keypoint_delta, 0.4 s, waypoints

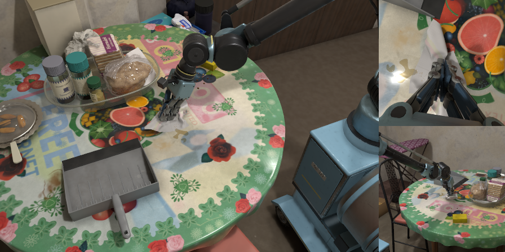R -78 806 771, -37 91 -18, -45 -1 89, 2. Camera 832, 0 75 67, 100 0 0

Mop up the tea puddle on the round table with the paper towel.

R494503432495499504499499496
